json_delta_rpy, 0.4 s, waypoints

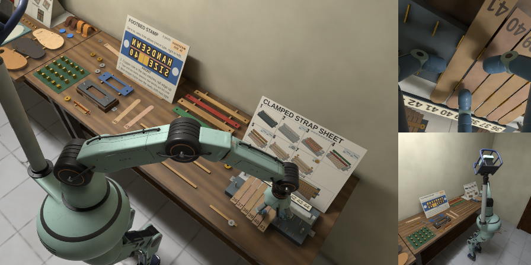R 355 -548 862, 1 0 -100, 1 100 0, 48, tips 0 -32 133, 27 16 133, -27 16 133. Base. Camera -191 -637 1954, 48 39 -79, 63 -77 0

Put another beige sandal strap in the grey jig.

{"arm": {"position": {"x": 0.0, "y": 0.0, "z": 82.2}, "thumb": {"thumb_x": 0.0, "thumb_y": 0.1, "thumb_z": 0.0}, "index": {"index_x": -0.6, "index_y": -0.7, "index_z": 0.2}, "middle": {"middle_x": 0.0, "middle_y": -0.2, "middle_z": 0.2}}}
